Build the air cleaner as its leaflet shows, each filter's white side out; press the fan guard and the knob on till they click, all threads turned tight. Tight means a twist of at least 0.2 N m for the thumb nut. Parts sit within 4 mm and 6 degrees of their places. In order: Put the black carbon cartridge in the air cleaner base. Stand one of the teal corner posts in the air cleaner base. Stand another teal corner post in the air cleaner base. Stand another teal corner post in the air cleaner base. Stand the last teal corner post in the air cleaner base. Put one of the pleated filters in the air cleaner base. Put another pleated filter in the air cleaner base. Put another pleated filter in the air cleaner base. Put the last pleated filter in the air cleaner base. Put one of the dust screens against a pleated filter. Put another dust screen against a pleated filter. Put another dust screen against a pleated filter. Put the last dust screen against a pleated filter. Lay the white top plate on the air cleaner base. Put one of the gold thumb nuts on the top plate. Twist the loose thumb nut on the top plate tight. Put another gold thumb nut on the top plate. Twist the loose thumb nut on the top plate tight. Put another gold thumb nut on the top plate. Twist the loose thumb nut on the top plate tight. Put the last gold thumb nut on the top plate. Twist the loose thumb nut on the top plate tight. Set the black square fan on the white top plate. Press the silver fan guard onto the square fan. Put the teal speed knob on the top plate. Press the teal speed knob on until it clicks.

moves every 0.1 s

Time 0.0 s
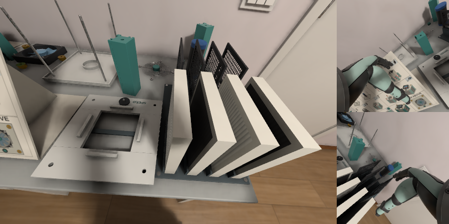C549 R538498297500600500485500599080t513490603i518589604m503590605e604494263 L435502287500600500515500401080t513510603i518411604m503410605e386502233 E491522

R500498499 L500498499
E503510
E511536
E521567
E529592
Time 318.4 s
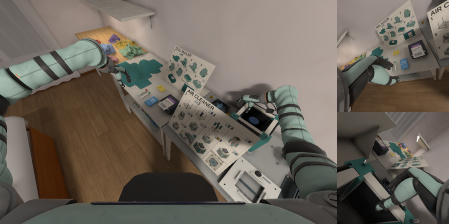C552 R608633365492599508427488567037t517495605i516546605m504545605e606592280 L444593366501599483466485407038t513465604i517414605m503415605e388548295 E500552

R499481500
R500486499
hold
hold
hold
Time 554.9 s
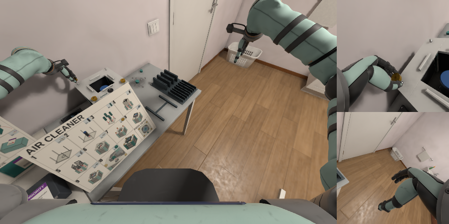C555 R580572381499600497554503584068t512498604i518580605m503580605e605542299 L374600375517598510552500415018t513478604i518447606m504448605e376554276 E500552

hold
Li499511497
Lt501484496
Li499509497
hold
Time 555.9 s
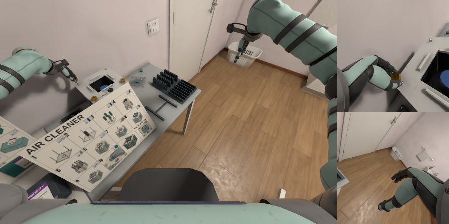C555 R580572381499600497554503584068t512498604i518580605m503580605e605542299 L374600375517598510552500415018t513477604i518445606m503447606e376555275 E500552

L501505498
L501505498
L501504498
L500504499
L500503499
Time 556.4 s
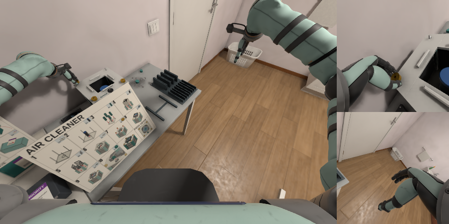C555 R580572381499600497554503584068t512498604i518580605m503580605e605542299 L375604375517598510552500415018t513477605i518446606m503447606e376556276 E500552

L501501499
L501500499
hold
hold
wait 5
L500499499500505500500
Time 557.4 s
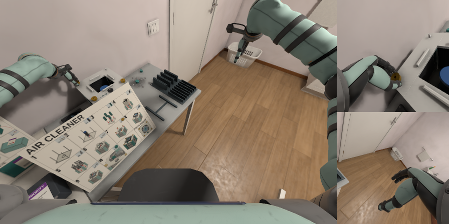C555 R580572382499600497554503584068t512498604i518580605m503580605e605542299 L375605375516598510552500415018t513477605i518446606m503447605e376557276 E500552

L500499500500511500500
L500499500500514500500
L501499500500516500500
L501499500500517500500
L501499500501517500500
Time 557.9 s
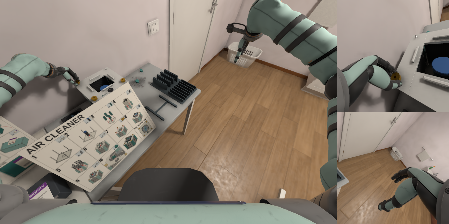C555 R580572382499600497554503584068t512498604i518580605m503580605e605542299 L375605375518598505524500403018t513477605i517446606m503447605e377558276 E500552

L501499500501516500500
L501499500500516500500
L501499500500517500500
L501499500500516500500
L501498500500515500500
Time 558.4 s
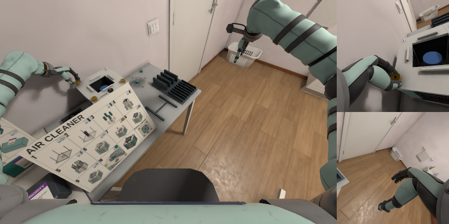C555 R580572382499600497554503584068t512498604i518580605m503580605e605542299 L375605375519598499494501400018t513477605i517446606m503448605e380561281 E500552

L502498499500512500500
L502499499500507500500
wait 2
Lt501488497i500507498m500503499
Lt500496499i500502499m500501499
Lt500501500i500499500m500499500
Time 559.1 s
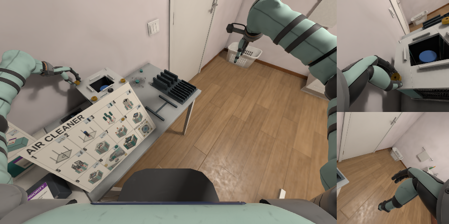C555 R580572382499600497554503584068t512498604i518580605m503580605e605542299 L375605375519598498485501401020t513479605i518445606m503447605e383561283 E500552

Lt500501500i500499500
Lt500501500i500498500m500498500
Lt500502500i500497500m500497500
Lt500505500i500494500m500493500
Lt500507499i500493500m500492500
Lt500503500i500495500
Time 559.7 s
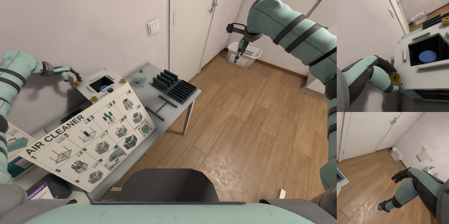C555 R580572381499600497554503584068t512498604i518580605m503580605e605542299 L375605375519598498485500401032t513484605i518439606m503440605e382561283 E500552

hold
Lt500499500
hold
L500497499500500501500
L501497498500500506500i500501500
L502498497501500510500
L503498497502500512500
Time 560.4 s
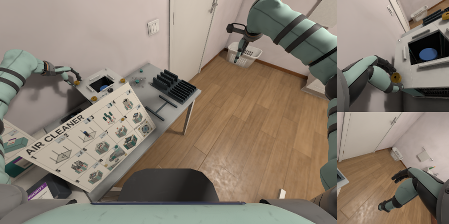C555 R580572381499600497554503584068t512498604i518580605m503580605e605542299 L375605374511599498485500401034t513484605i518437606m503437605e381561281 E500552

L503498498502498511500
L502498498501485507500
L501498499500471503500
L502498499500462500500
L502498499500456500500
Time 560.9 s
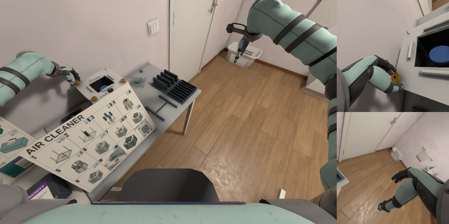C555 R580572381499600497554503584068t512498604i518580605m503580605e605542299 L375605374500600499523499403034t513484605i518438606m503437605e378557278 E500552

L501498499501454500500
L501498499501453500500
L501498499500453500500e522501529
L501497500500453501500
L501498499499453501500
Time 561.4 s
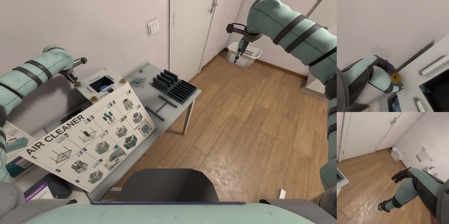C555 R580572381499600497554503584068t512498604i518580605m503580605e605542299 L375605375500600501590500456034t513484605i518438606m503437605e386557289 E500552

L501498499499454500500
L502498499500458500500
L502499498499465501500
L502499497499480501500
L503498496499493500500
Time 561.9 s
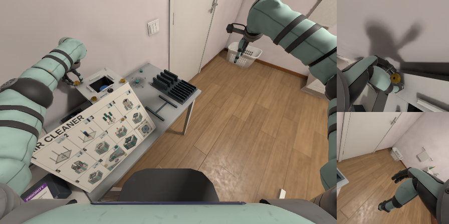C555 R580572381499600497554503584068t512498604i518580605m503580605e605542299 L374605375500600500598500520034t513484605i518438606m503437605e406556304 E500552

hold
hold
hold
hold
L501499497
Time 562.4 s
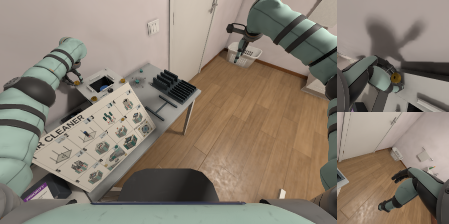C555 R580572381499600497554503584068t512498604i518580605m503580605e605542299 L375605375500600500597500523034t513484605i518438606m503437605e408556305 E500552

L501499496
hold
hold
hold
hold
Lt500495500i500507500m500505500
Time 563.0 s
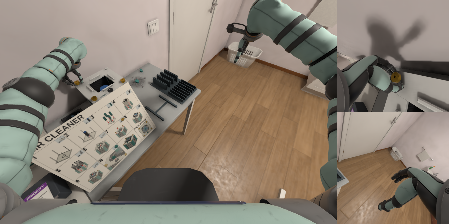C555 R580572381499600497554503584068t512498604i518580605m503580605e605542299 L375605374500600500597500523034t513484605i518438606m503437605e407556305 E500552

hold
Lt500495500i500507500m500505500
Lt500496500m500505500
Lt499496500i500502499m500504500
Lt499500500i500504499m501500500
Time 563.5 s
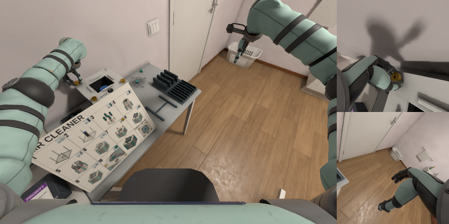C555 R580572381499600497554503584068t512498604i518580605m503580605e605542299 L375605374500600500597500523021t513479605i518445606m504445605e407556305 E500552

Lt500494498i500508498m500501499
Lt501487496i499512497m500503498
Lt502482494i499514495m500505498
Lt501483495
Lt501483495i499515495
L501498496m500504499
L501498497501508500500t501481494i499515495m500505499
L501498497501523500500
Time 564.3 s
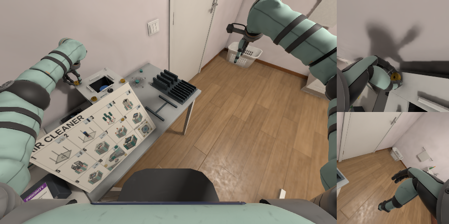C555 R580572381499600497554503584068t512498604i518580605m503580605e605542298 L375605374500600500599500513017t513476604i518446606m503446605e404557303 E500552

L500498496500536500500e458502471
L500499496500543499500t501482494e460498468
L500499497500547499500e465497468
L501498497500549500500t499483494i499515495m501504498
L501498497500549500500t499484495
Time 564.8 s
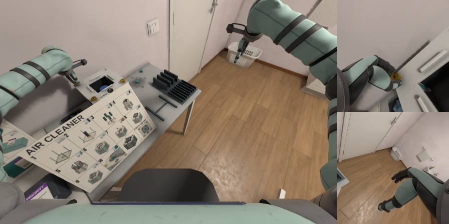C555 R580572381499600497554503584068t512498604i518580605m503580605e605542299 L375606374499600500575500434017t514475604i517445606m503446605e383556285 E500552

L500499497500549499500t499485495i500515495
L500499497500549499500t499485495i500516494
L500498497500549499500t500484495i499517494m500506498
L500498498500549499500
L500498498501549500500
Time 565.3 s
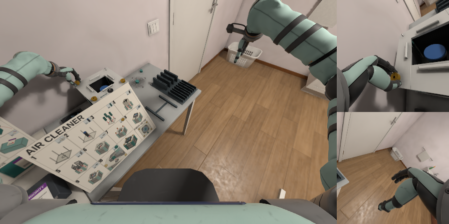C555 R580572381499600497554503584068t512498604i518580605m503580605e605542299 L375605374500600499492499400017t513476604i518446606m503445605e378557277 E500552

L499498498501545500500t501483494
L499498498500540499500
L500498498500530499500
L501499498501514500500
hold
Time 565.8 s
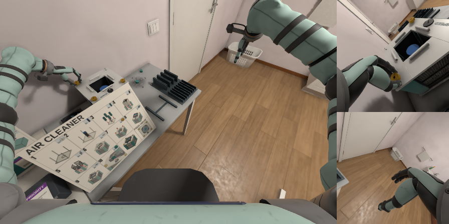C555 R580572381499600497554503584068t512498604i518580605m503580605e605542299 L375606374500600501443501418017t513476604i517446606m503446605e387560288 E500552

L500498497
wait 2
Lt500491498i500508498m500503499
Lt500499500i500500501m500500501
Lt500501500i500499500m500499500
Lt500501500i500499500m500498500
Lt500502500i500499499m500498499
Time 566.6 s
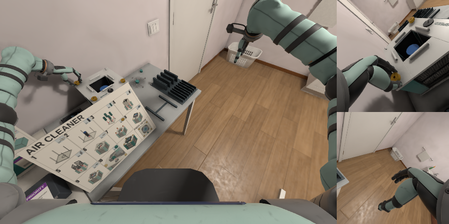C555 R580572381499600497554503584068t512498604i518580605m503580605e605542299 L375605374500600500443500418021t513478604i518444606m503444605e387560289 E500552

Lt500503499i500498499m500498499
Lt500506500i500492499m500494500
hold
Li500496500
hold
Li500501500
hold
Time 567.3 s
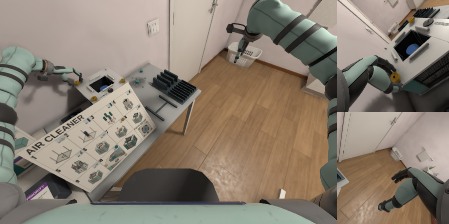C555 R580572381499600497554503584068t512498604i518580605m503580605e605542299 L375606374500600500443500418034t513484604i518437605m503438605e387560289 E500552

L500498498500492500500
L500498498499477500500
L501497498500464500500
L502498498501457500500
L502498498501453500500
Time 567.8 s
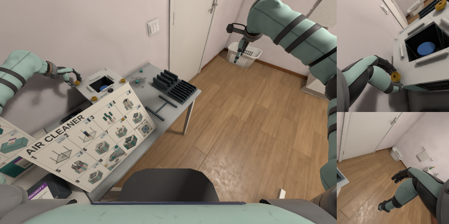C555 R580572381499600497554503584068t512498604i518580605m503580605e605542299 L375606374499600499489499401034t513484604i518437605m503438605e378559278 E500552

L502498499500452499500
L501498500501451499500
L501498500501451500500
L501498500500451501500
L501498499500451501500
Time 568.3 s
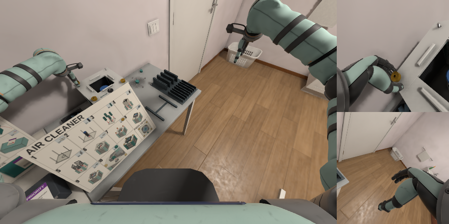C555 R580572382499600497554503584068t512498604i518580605m503580605e605542299 L375606374501600500572500431034t513484604i518437605m503438605e381556283 E500552

L500497499500451501500e530501534
L501497499499451500500
L501497499499454500500
L501498499499459501500
L502498498499471501500
